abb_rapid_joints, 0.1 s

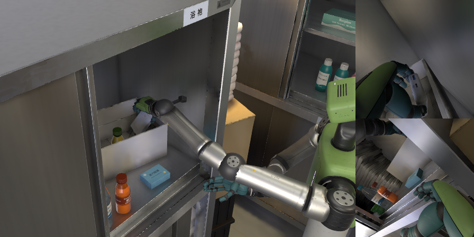R joints 28 15 -72 122 -45 -70 153, 456 106 1065, 58 81 -3, 81 -58 0, 77, tips 15 1 124, 21 93 125, 4 93 125, -13 93 122, -28 95 107. L joints 95 -4 -65 27 85 -47 -10, 802 -87 1220, 25 -32 -92, -75 54 -39, 62, tips 15 -10 124, 20 -86 125, 4 -87 126, -13 -78 122, -28 -82 109. Camera 312 1168 2151, 22 -79 -58, -95 -30 3
T_ROB_R: MoveAbsJ [27.8,15.0,-71.6,122.4,-44.9,-69.7,153.0], vmax, fine, tool0;
T_ROB_R: g_MoveTo 77.3;
T_ROB_R: Set_thumb [14.8,0.5,124.2];
T_ROB_R: Set_index [20.7,92.9,125.4];
T_ROB_R: Set_middle [4.5,92.8,125.5];
T_ROB_R: Set_ring [-12.9,93.3,121.8];
T_ROB_R: Set_little [-27.6,94.6,107.2];
T_ROB_L: MoveAbsJ [94.7,-4.1,-64.7,26.7,84.6,-46.7,-10.0], vmax, fine, tool0;
T_ROB_L: g_MoveTo 62.0;
T_ROB_L: Set_thumb [14.5,-9.8,124.4];
T_ROB_L: Set_index [20.4,-86.4,125.4];
T_ROB_L: Set_middle [3.7,-87.1,125.8];
T_ROB_L: Set_ring [-12.7,-78.4,121.5];
T_ROB_L: Set_little [-27.6,-82.0,109.1];

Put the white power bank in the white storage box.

T_ROB_R: Set_thumb [15.5,0.1,124.2];
T_ROB_R: Set_index [20.8,92.7,125.3];
T_ROB_R: Set_middle [4.5,93.0,125.5];
T_ROB_R: Set_ring [-12.9,93.5,121.8];
T_ROB_R: Set_little [-28.2,94.9,107.6];
T_ROB_L: MoveAbsJ [93.7,-4.0,-70.9,26.6,89.9,-44.0,-13.2], vmax, fine, tool0;
T_ROB_L: g_MoveTo 47.5;
T_ROB_L: Set_thumb [17.5,-44.8,117.4];
T_ROB_L: Set_index [20.1,-64.6,123.3];
T_ROB_L: Set_middle [4.1,-75.5,124.2];
T_ROB_L: Set_ring [-12.7,-79.4,121.5];
T_ROB_L: Set_little [-27.5,-81.9,109.1];
